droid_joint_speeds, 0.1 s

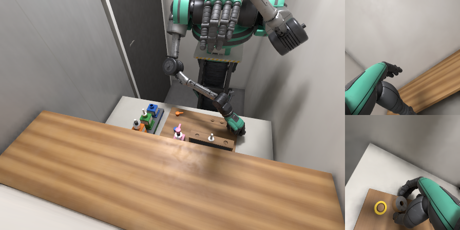R joints 42 6 -72 77 44 -51 -7, 398 165 26, 0 0 -100, 35 94 0, 44, tips 15 17 124, 24 76 125, 6 76 125, -10 40 66, -21 39 60. L joints 96 8 -48 83 25 -96 46, 582 2 624, 50 0 -87, -87 0 -50, 96, tips 15 12 123, 21 -106 124, 4 -106 125, -13 -107 122, -28 -104 102. Torso joints 354. Base. Camera 980 46 855, -57 -23 -78, -28 96 -8

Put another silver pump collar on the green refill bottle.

[0.00, 0.00, 0.00, 0.00, 0.00, 0.00, 0.00, 0.56, 0.000, 0.030, 0.000, 0.000, -0.028, 0.001, 0.000, -0.023, 0.001, 0.000, 0.000, 0.000, 0.000, 0.000, 0.000, 0.00, 0.00, 0.00, 0.00, 0.00, 0.00, 0.00, 0.00, 0.000, 0.000, 0.000, 0.000, 0.000, 0.000, 0.000, 0.000, 0.000, 0.000, 0.000, 0.000, 0.000, 0.000, 0.000, 0.000, 0.000, 0.000, 0.00]
